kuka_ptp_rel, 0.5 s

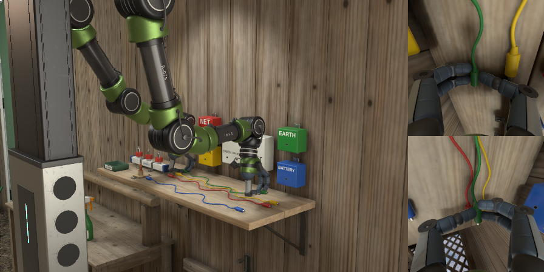R joints -4 7 87 -8 -109 -5, 535 -215 39, 42 -4 -91, 90 17 41, 3, tips 0 -8 125, 12 10 130, -12 14 131. L joints 9 28 50 -10 -96 -19, 623 314 0, 34 -1 -94, -92 20 -34, 11, tips 0 12 125, 12 -15 130, -12 -16 130. Torso joints 831. Base. Camera -604 -1251 499, 64 75 -17, 76 -65 -1

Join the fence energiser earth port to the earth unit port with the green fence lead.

R: PTP_REL {A1 0.00, A2 -0.15, A3 0.25, A4 0.00, A5 -0.05, A6 -0.01}
R: GRIP(0.0)
L: PTP_REL {A1 0.00, A2 -0.25, A3 0.51, A4 0.00, A5 -0.20, A6 -0.04}
L: GRIP(0.0)
L: SET_thumb({thumb_x 0.0, thumb_y -19.4, thumb_z -12.9})
L: SET_index({index_x 0.0, index_y 12.7, index_z -7.3})
L: SET_middle({middle_x 0.0, middle_y 13.2, middle_z -6.6})
